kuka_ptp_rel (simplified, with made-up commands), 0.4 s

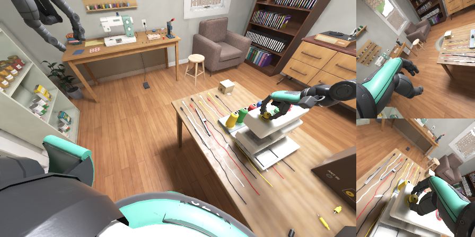R joints 83 61 -87 98 88 -48 -6, 535 -208 265, 0 1 -100, 75 66 1, 21, tips 15 26 124, 24 61 125, 6 63 125, -9 40 58, -21 40 53. L joints 113 107 -63 127 98 -89 22, 318 399 548, 13 0 -99, -99 0 -13, 40, tips 15 -19 125, 24 -74 126, 6 -74 125, -10 -40 66, -21 -40 59. Torso joints 334. Base. Head 20 48. Camera 93 27 645, 59 23 -77, 34 -94 -2

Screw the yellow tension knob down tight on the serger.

R: PTP_REL {A1 0.43, A2 -3.10, A3 -1.06, A4 8.79, A5 -32.43, A6 -16.31, A7 59.66}
R: GRIP(6.0)
R: SET_ring({ring_x -0.9, ring_y 0.9, ring_z -1.5})
R: SET_little({little_x -0.4, little_y 1.0, little_z -0.8})
L: PTP_REL {A1 0.04, A2 0.00, A3 0.06, A4 -0.03, A5 0.05, A6 -0.07, A7 -0.02}
L: GRIP(39.9)
